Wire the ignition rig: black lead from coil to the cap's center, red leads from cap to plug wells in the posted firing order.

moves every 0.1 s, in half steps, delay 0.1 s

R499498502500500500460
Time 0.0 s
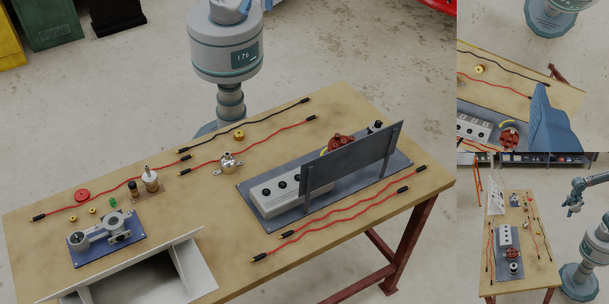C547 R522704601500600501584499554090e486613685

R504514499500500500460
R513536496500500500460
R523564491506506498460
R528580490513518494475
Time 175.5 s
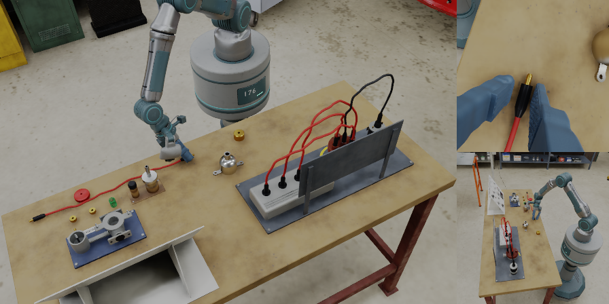C547 R448800520541591500544480412025e451668575

hold
R502502501
R502502501500500500500
hold
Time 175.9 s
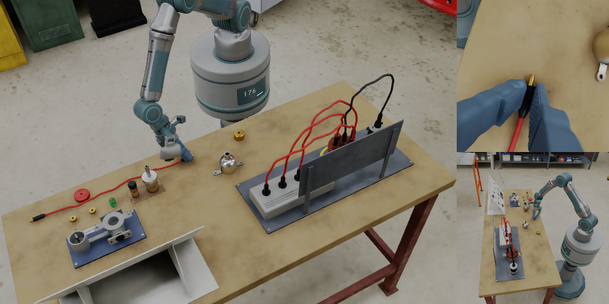C547 R447800520541591499544479412011e451668575

hold
R517488508
R532472518
R550456529498502501500
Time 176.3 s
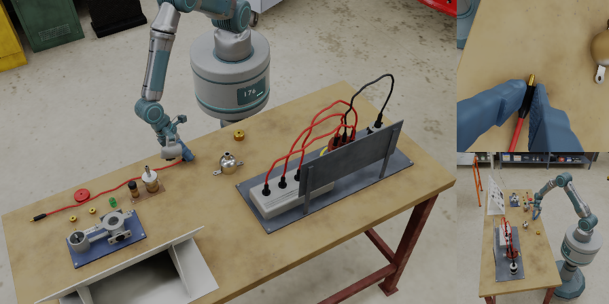C547 R449799520541591499544480412011e451668575

R560454537498504501500
R568468543500504500500
R571488544
R568514543501502498500
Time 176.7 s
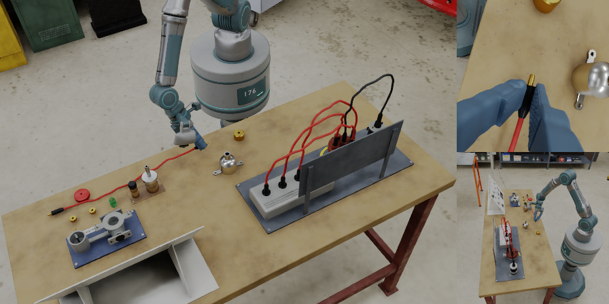C547 R462792528540591497542479411011e459657581

R563530538
R549534527
R535528519
R516514512
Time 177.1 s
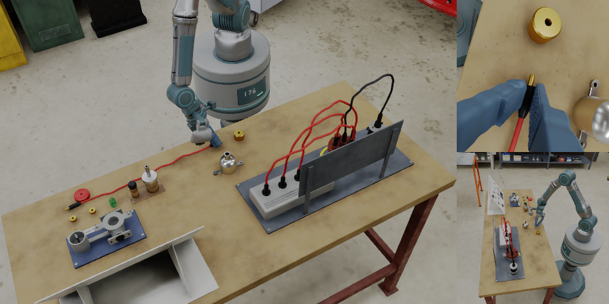C547 R474798534541591498541479411011e464656581

hold
R501496502
hold
hold
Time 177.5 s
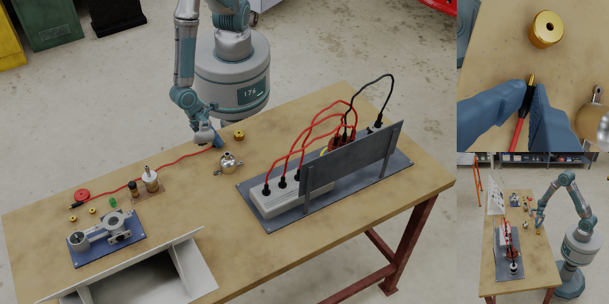C547 R475800535541591498541479411011e465657580

hold
R501498502500500500515
R502496499
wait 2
R501498502
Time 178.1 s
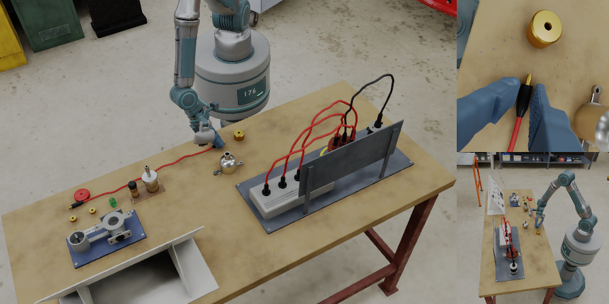C547 R475799535541591498541480411026e465657580

hold
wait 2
R497474503
R495450504501498498500
R491438505510494485500
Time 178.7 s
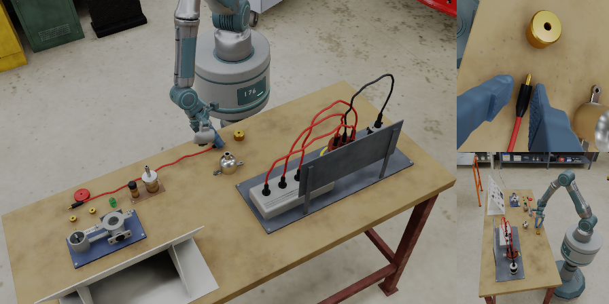C547 R475798534541591498541480411026e465656580

R489444505520490469500
R481452506524488460500
R477458507525486455500
R471462506525486455500
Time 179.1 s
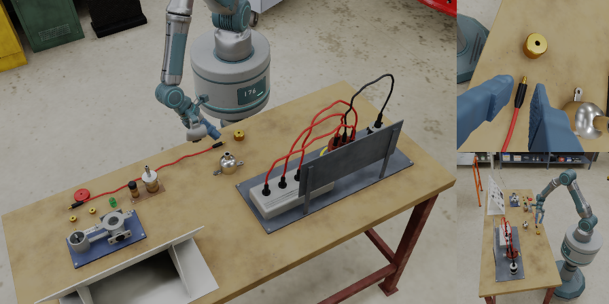C547 R473787535557582510542482411026e460657581

R468472505524486460500
R485498504516492475500
R506522505
R512520505
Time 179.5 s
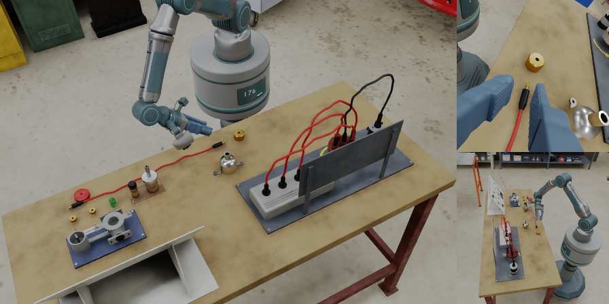C547 R467782535574562526545483412026e450670574

hold
hold
hold
R508514500499500498500
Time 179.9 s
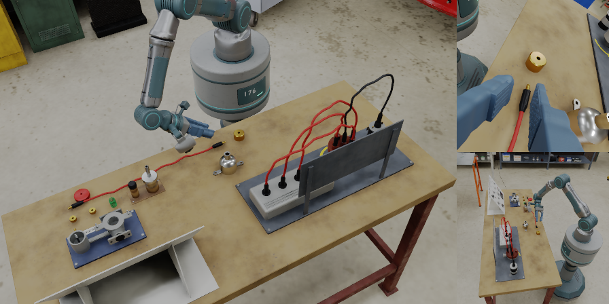C547 R469785535575561527545483412026e450672572

R516528498
R520534496
R518532497499500498500
R519534501
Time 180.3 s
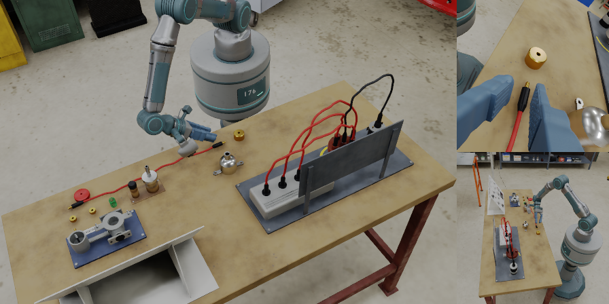C547 R471790534575560527545483412026e450675570

R519536501
R515530502
R511522503
R505512503
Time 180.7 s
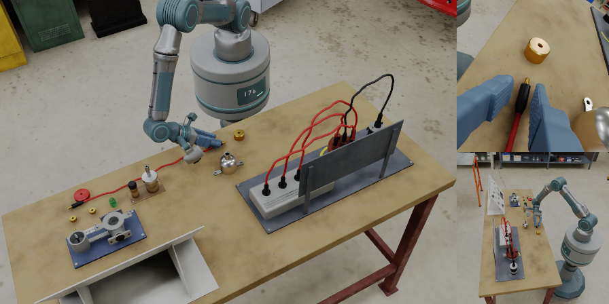C547 R475797534576560527545483412026e450680566

hold
hold
R504504501498500501475
hold
